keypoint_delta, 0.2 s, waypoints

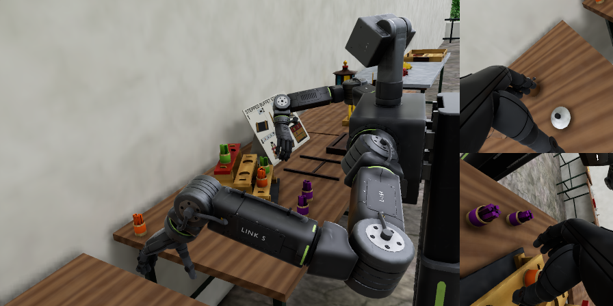R 149 557 1368, -35 93 -10, 30 1 -95, 62, tips 12 2 105, 18 77 106, 3 76 105, -10 77 102, -23 79 90. L -160 477 621, 0 100 0, 91 0 -42, 81, tips 13 10 103, 18 -89 104, 3 -90 105, -11 -90 102, -24 -88 86. Base. Camera 728, -3 36 93, 100 9 0

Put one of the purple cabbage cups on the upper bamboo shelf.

R549534470496500484507499498t500501500i500500500m500500500r500500500l500499500 L500500500499500500499500500
